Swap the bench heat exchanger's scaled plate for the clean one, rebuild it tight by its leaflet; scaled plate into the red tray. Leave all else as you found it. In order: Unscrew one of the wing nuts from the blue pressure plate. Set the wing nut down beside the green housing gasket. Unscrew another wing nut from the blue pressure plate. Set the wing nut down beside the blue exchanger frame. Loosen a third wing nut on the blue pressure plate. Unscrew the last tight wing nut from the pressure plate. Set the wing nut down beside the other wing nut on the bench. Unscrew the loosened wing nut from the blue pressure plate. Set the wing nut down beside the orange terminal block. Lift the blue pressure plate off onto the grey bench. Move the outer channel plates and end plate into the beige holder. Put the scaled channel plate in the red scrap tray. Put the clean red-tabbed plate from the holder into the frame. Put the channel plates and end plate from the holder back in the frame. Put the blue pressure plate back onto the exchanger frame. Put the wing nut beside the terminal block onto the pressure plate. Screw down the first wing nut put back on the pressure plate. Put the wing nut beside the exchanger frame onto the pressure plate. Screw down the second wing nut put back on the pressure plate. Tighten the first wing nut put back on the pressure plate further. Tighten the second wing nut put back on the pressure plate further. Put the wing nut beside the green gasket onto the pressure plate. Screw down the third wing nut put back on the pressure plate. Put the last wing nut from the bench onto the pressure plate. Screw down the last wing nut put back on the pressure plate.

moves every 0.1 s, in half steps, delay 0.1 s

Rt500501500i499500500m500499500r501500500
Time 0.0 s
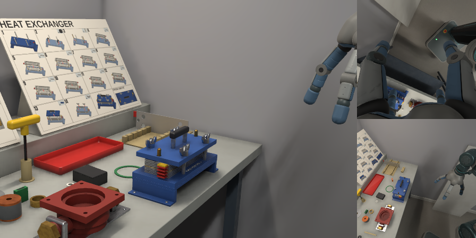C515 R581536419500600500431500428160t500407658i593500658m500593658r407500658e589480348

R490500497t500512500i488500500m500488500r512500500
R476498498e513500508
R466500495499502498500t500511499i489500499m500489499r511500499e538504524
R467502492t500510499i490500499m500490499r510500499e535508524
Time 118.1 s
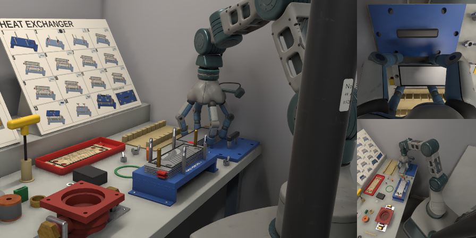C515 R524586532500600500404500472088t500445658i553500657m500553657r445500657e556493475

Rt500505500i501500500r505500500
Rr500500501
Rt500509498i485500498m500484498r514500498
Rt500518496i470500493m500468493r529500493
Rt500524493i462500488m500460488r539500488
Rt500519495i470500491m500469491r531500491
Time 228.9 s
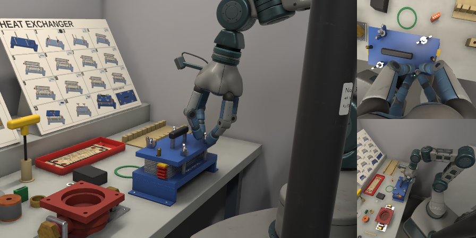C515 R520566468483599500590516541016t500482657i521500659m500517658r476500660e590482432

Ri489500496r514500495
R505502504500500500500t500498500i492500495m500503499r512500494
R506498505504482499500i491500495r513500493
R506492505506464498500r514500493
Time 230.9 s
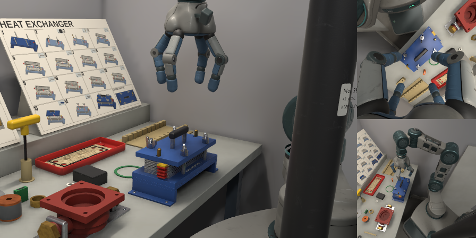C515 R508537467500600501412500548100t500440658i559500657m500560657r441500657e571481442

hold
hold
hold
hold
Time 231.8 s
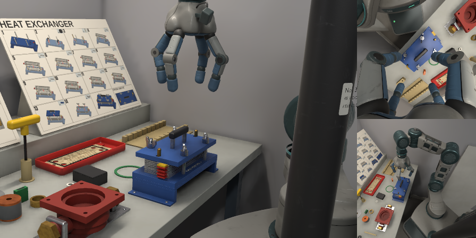C515 R508537467500600500412500548100t500440658i559500657m500560657r441500657e572481442

done
